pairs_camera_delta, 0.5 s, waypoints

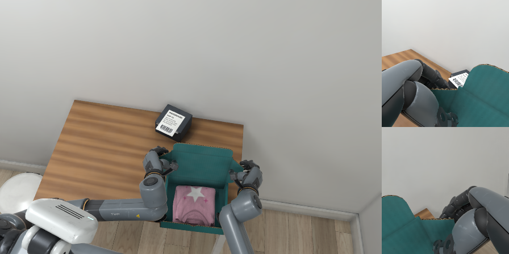R 163 145 1307, -45 -17 88, 85 -39 36, 31, tips 17 23 123, 26 70 124, 6 71 125, -15 69 121. L -77 107 1312, 50 -2 86, 69 61 -39, 31, tips 17 -23 124, 26 -70 125, 6 -71 125, -14 -68 121. Base. Camera 1323, 8 -59 -81

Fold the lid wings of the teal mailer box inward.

R: position x=+6 y=+3 z=-1 rotation rx=+0.1 ry=-0.6 rz=-0.8 grip=-1 thumb thumb_x=+0 thumb_y=+0 thumb_z=+0 index index_x=+0 index_y=+0 index_z=+0 middle middle_x=+0 middle_y=+0 middle_z=+0 ring ring_x=+0 ring_y=+1 ring_z=+0 | L: position x=-6 y=+2 z=-2 rotation rx=+0.0 ry=+0.4 rz=+0.6 grip=-1 thumb thumb_x=+0 thumb_y=+0 thumb_z=+0 index index_x=+0 index_y=+0 index_z=+0 middle middle_x=+0 middle_y=+1 middle_z=+0 ring ring_x=+0 ring_y=-3 ring_z=+0 | base forward=+0 left=+0 turn_left=+0.0
